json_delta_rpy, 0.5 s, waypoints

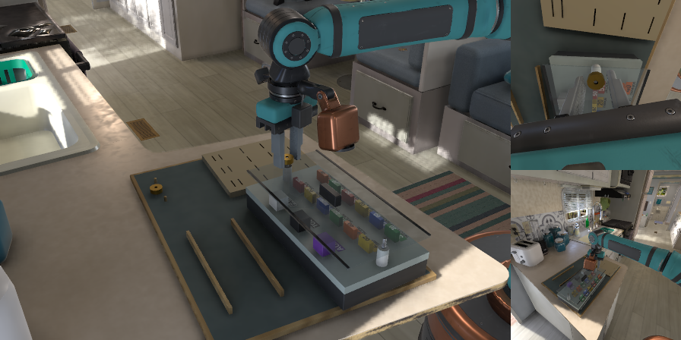R 670 -364 108, 0 0 -100, -100 5 0, 33. Camera 1342 208 608, -61 -60 -51, -69 73 -3

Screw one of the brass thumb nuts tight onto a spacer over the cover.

{"arm": {"position": {"x": 0.3, "y": 0.1, "z": -0.1}, "rotation": {"roll": 0.2, "pitch": 0.4, "yaw": 0.8}, "grip": 0.00}}
